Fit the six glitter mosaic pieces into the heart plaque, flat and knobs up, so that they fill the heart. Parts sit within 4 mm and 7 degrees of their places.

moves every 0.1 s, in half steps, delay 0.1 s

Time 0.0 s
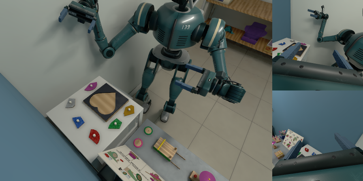C553 R437584401489506401407465508110e457655451 L553617365417507555555497584110e632663381

hold
B501502500
B503505500
B507511500
B511517500
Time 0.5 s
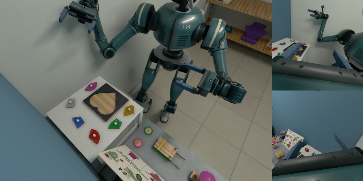C553 R438584400489506401407465508110e458655451 L554617364417507555555497584110e633663380

B514523500
B517527500
B519531499
B521533499
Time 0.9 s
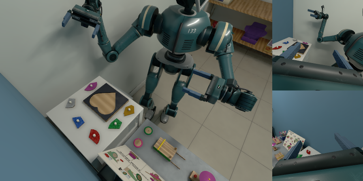C553 R445584390489506401407465508110e463655442 L560617354417507555555497584110e638663371

B523536500
B523537500
B523537500
B523536500
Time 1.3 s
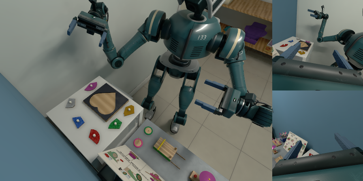C553 R454584375489506401407465508110e473655427 L570617339417507555555497584110e648663356

B523535500
B521533499
B519530499
B516527500
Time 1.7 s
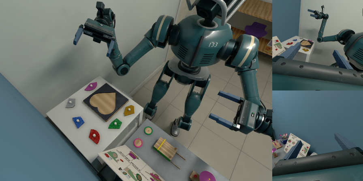C553 R464584361489506401407465508110e482655413 L579617324417507555555497583110e657663342

B514522500
B510517500
B507511500
B503506500
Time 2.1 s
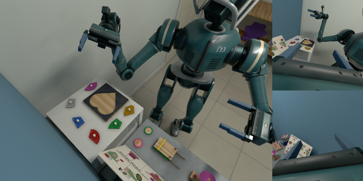C553 R469584352489506401407465508110e489655403 L585617316417507555555497583110e663663332

hold
hold
hold
hold
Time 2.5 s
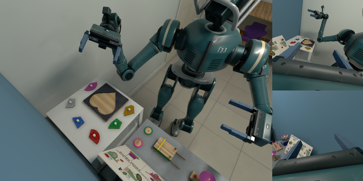C553 R470584352489506401407465508110e490655402 L585617316417507555555497583110e664663331

R494512500503502497500
R484526500508502493500
R470550505514504488500e488518539
R458570510520508486500e486524554
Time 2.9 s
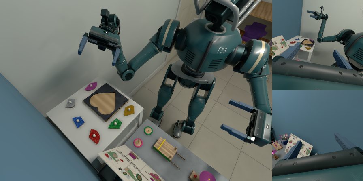C553 R468587352488510401406467508110e490655403 L585617316417507555555497583110e664663331

R449588515526510481500e483526570
R446594520529512478500e486524573
R446598526529514478500e484520580
R451594532530514480500e486514575
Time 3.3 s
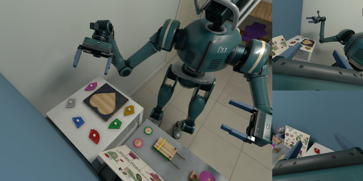C553 R457606355484530406403479510110e486661417 L585617315417507555555497583110e664663331

R453592538530514480500e485506578
R457584539528514481500e489500573
R460580542528516481500e491496566
R461574544528516481500e489488564
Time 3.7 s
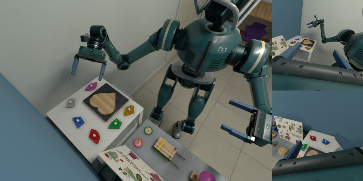C553 R447625363480551416402491517110e484663432 L585617316417507555555497583110e664663331

R465568546528516484500e489484564
R469564547530516485500e488478563
R471562546530518485500e488474557
R474554543528518487500e489468554
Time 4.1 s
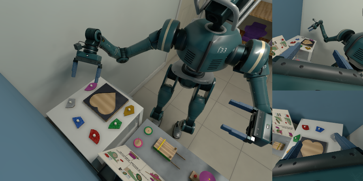C553 R440639372479570432404498528110e482660446 L585617316417507555555497583110e664663331

R479546539524516488500e490470543
R482536534521512490500e490472535
R488524523515508493500e492476525
R493514514510506497500e496482520
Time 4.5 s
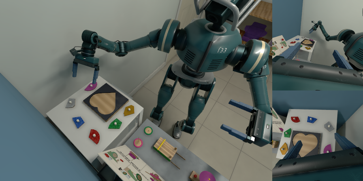C553 R435648380478582446407500537110e480654455 L585617316417507555555497583110e664663331

R498506507e496488511
hold
hold
hold
R490508495500496500460
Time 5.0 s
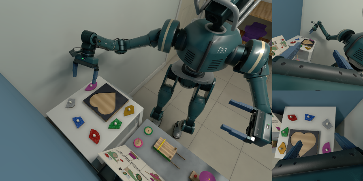C553 R435650381478583449408500539110e479651458 L585617316417507555555497583110e664663331

R479518491500490500460
R463534484497484500460
R446548477496476501460
R434560472497472500460
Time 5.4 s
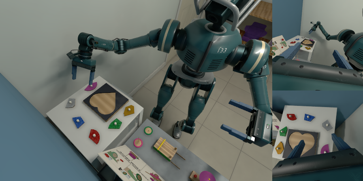C553 R431653379482583447406500533087e478651457 L585617316417507555555497583110e664663331

R429562469498472501460
R430560470497472503463
R437556472496474501500
R455540481496480501500
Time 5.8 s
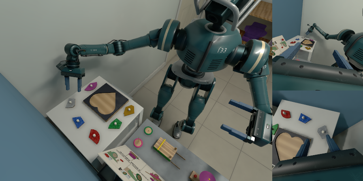C553 R417666373493582443401500513051e475648448 L585617316417507555555497584110e664663331

R474524488498486501500
R488512495
hold
hold
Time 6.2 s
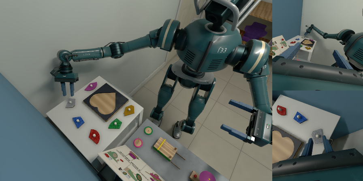C553 R410672370499581442400500502032e474645439 L585617316417507555555497583110e664663331

hold
R501502492
R501508483
R503520476
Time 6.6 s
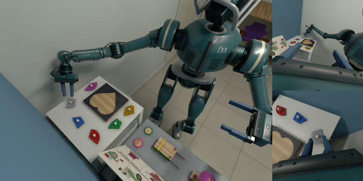C553 R411672369499581442400500502032e474645439 L585617316417507555555497583110e664663331

R503528476
R503530482
R501528486
R501522492
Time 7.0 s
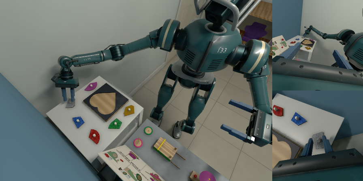C553 R411678364499581442400500502032e475647436 L585617315417507555555497583110e664663331

R500516494
hold
hold
hold
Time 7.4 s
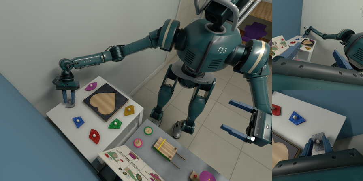C553 R411680363499581442400500502032e475648435 L585617316417507555555497583110e664663331

R500500500500500500468
hold
hold
hold
hold
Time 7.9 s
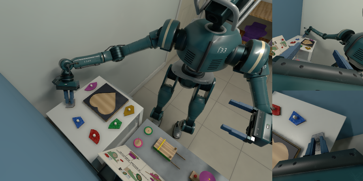C553 R411680363499581442400500502013e475648435 L585617316417507555555497583110e664663331

hold
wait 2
R500480500e502498499
R500462500500504500500e499496498
R503452500500512500500
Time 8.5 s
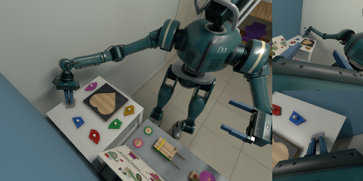C553 R411679363499581442400500502012e475648435 L585617316417507555555497583110e664663331

R510458502500520500500
R517474504500528500500
R524486506500534500500
R535496507500538500500
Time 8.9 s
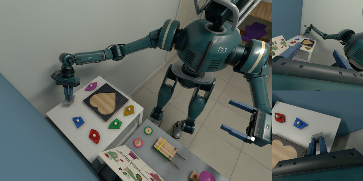C553 R412671364493581442401500512012e475649439 L585617315417507555555497583110e664663331

R543498510500538500500
R553500513500538500500e522530544
R559500513500536500500e524532537
R564502513499536498500
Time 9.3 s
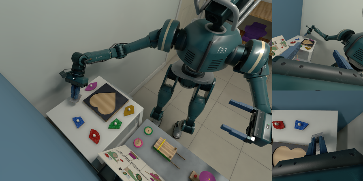C553 R421670366475581447409499542012e479655449 L585617316417507555555497583110e664663331

R566500515499538498500
R570500517500538500500
R568500518500538500500
R567502517502538499500
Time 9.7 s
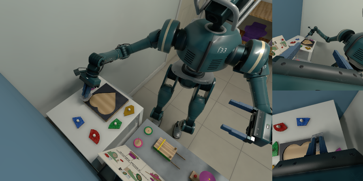C553 R435670370461581455424500565012e484660456 L585617316417507555555497583110e664663331

R567502517502538499500e508512501
R567502517502538499500e495492504
R564502516502538499500e484476506
R558500516502538499500e480474496
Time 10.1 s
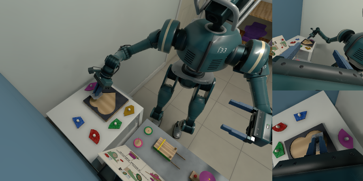C553 R448670373452581466442500581012e485662457 L585617315417507555555497583110e664663331

R551502514500538500500e483482483
R542504512499538498500e486488475
R533506511499538498500e488492471
R523508509500534500500e489492472
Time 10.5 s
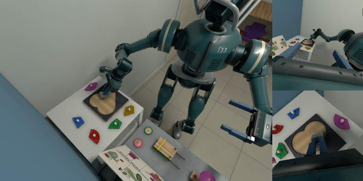C553 R460671376444581482469500595012e482658454 L585617316417507555555497583110e664663331

R516514507502530499500e486484478
R510514505502520499500e488482489
R504512502500510500500e492486497
hold
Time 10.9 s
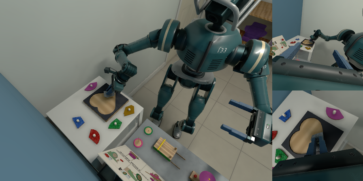C553 R464673378442581494490500599012e479655450 L585617315417507555555497583110e664663331

R500502500
hold
hold
R500504500500498500500e498494504
R502508499e494488508
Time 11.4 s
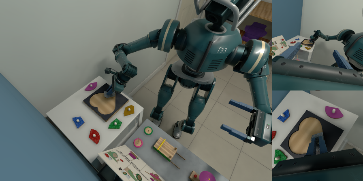C553 R464674378442581495491500600012e479655450 L585617316417507555555497583110e664663331

R502508499500498500500e492484507
R500506500e492486507
R500506500e494486505
R500508500e495488504
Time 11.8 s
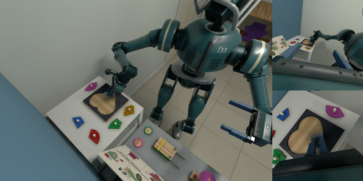C553 R464675378442581494490500599012e478652451 L585617315417507555555497583110e664663331

R503508503e495486507
R504506505e494486508
R503506503e494486505
R501506502e495488504
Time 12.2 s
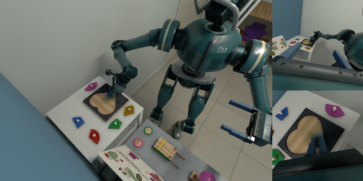C553 R465677378442581494490500599012e477649452 L585617316417507555555497583110e664663331

hold
hold
hold
R500504500
R500502500502500499520e496492501
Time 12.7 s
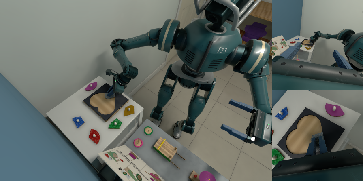C553 R465677378442581494490500599012e476647453 L585617315417507555555497583110e664663331

Re494488500
hold
hold
hold
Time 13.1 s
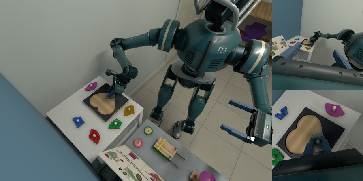C553 R465677378442581494490500599030e475646453 L585617316417507555555497583110e664663331

hold
R500496500
R500482500e494486500
R499468498500502500500e489476493
R492462491500506500500e489478481
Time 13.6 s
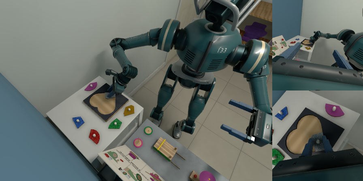C553 R465676378442581494490500599032e475645452 L585617316417507555555497583110e664663331

R484464482500510500500e491488468
R473476465500514500500e491492452
R464490452500516500500e493494440
R453498435500518500500e494488429
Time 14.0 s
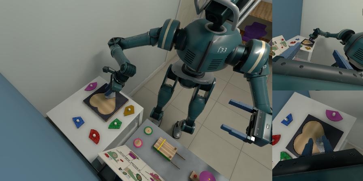C553 R462669374442581498496500600032e473641446 L585617316417507555555497583110e664663331

R445500426498518501500e496478422
R438500419498518501500e499474416
R440502417498518501500e504470415
R438502416498516501500e508462411
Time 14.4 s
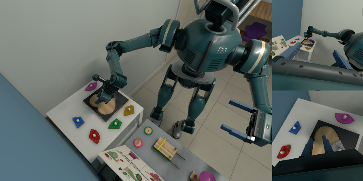C553 R451668360442581506509500600032e472638430 L585617316417507555555497583110e664663331

R441500419498516501500e517464409
R445502426498518501500
R453506435498516501500
R465512453498514501500
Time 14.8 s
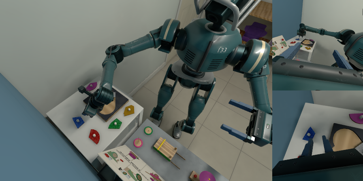C553 R439668343443581514523500597032e476631410 L585617316417507555555497584110e664663331

R477516467498512501500
R486518480498508501500
R495516491500504500500
hold
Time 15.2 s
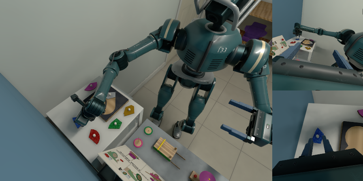C553 R433670336444581518531500595032e482630399 L585617316417507555555497583110e664663331

R500504500
hold
hold
R493504504
R484510506
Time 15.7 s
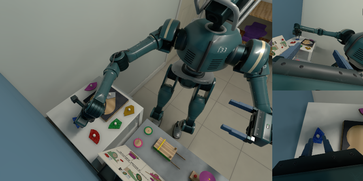C553 R433672335444581519532500595032e482631398 L585617316417507555555497583110e664663331

R478520508
R477528507
R481530506
R487528503
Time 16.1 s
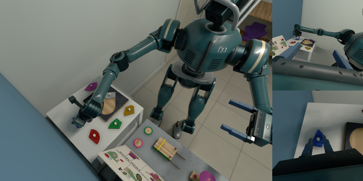C553 R429675336444581519532500595032e483632398 L585617316417507555555497583110e664663331

R491522502
R496514501
hold
R500502500
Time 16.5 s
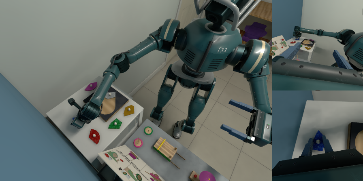C553 R427680337444581519532500595032e483633397 L585617316417507555555497583110e664663331

R500500500500500500468
hold
R500500500
hold
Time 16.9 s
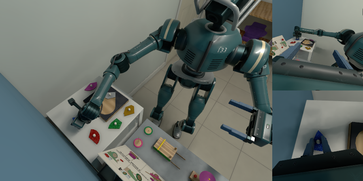C553 R427680337444581519532500595020e483633397 L585617316417507555555497583110e664663331

hold
hold
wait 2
R500476500
R500454500500498500500
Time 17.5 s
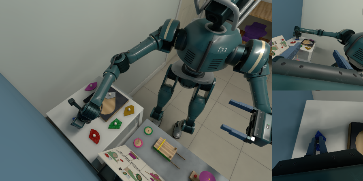C553 R427680337444581519532500595012e483633397 L585617316417507555555497583110e664663331

R500444500500488500500
R503450500500478500500
R505468503500470500500
R508484503500464500500
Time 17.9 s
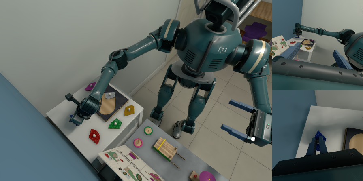C553 R427670337443581514524500597012e480630401 L585617315417507555555497583110e664663331

R510496505500462500500
R512498505500460500500
R515500508500460500500
R518500511499460498500
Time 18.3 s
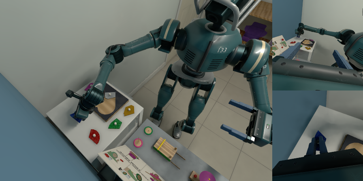C553 R429668338441580498497500600012e475630413 L585617315417507555555497583110e664663331

R520502512500460497500
R525500513502460499500
R527500513500460500500
R529500515499460498500
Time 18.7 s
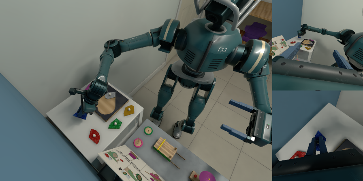C553 R433668340444581482468499595012e471630426 L585617316417507555555497583110e664663331

R531500518499460498500
R534500521502460499500
R534500521502460499500
R534500521500460500500
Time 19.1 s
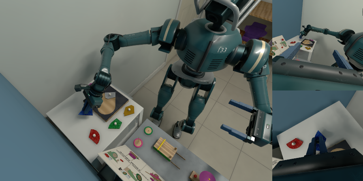C553 R440668344451581466442500582012e469628438 L585617316417507555555497583110e664663331

R535500520499460498500
R535500520499460498500
R535500520502460499500
R534500521502460499500
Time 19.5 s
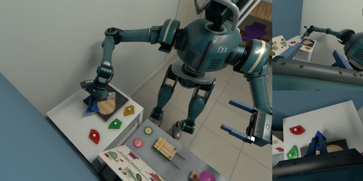C553 R447668348463581453421500562012e470626450 L585617316417507555555497583110e664663331

R534500521499460498500
R534500521499460498500
R537500521500460500500
R537500521500460500500
